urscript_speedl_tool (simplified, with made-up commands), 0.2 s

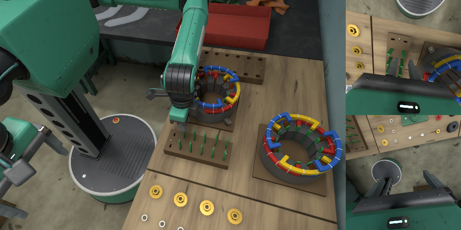R -277 368 138, 0 100 0, -32 0 -95, 110. L -19 604 398, 0 100 0, 31 0 95, 29. Base. Camera 729, -8 81 58, 100 9 0

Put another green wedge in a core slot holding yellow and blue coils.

right: speedl(in_tool([-0.001, 0.002, 0.000, 0.00, 0.00, 0.00]), a=5)
right: rq_move(0)
left: speedl(in_tool([0.032, 0.000, 0.067, 0.00, 0.00, 0.00]), a=5)
left: rq_move(187)
set_base([0.000, 0.000, 0.00])
